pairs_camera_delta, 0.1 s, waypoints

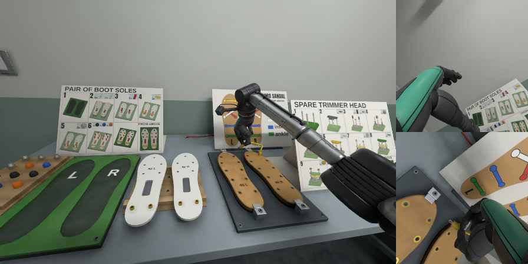R 200 60 550, 31 95 5, -9 -2 100, 0, tips 18 37 106, 19 52 108, 7 45 65, -10 42 57, -22 42 52. L -273 -206 133, -13 30 94, 6 95 -30, 96, tips 15 12 123, 21 -106 124, 4 -106 125, -13 -107 122, -28 -104 102. Base. Head -8 6. Camera 329, 4 -92 -39

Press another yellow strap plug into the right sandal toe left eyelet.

R: position x=+4 y=-13 z=-7 rotation rx=+3.7 ry=-0.8 rz=-9.1 thumb thumb_x=+1 thumb_y=+9 thumb_z=-5 index index_x=+2 index_y=-9 index_z=-6 middle middle_x=+0 middle_y=+0 middle_z=-1 ring ring_x=+0 ring_y=+0 ring_z=-1 little little_x=+0 little_y=+0 little_z=-1 | L: position x=+0 y=+0 z=+0 rotation rx=+0.0 ry=+0.1 rz=-0.1 | base forward=+0 left=+0 turn_left=+0.0 | head pan=+0.1 tilt=+0.0
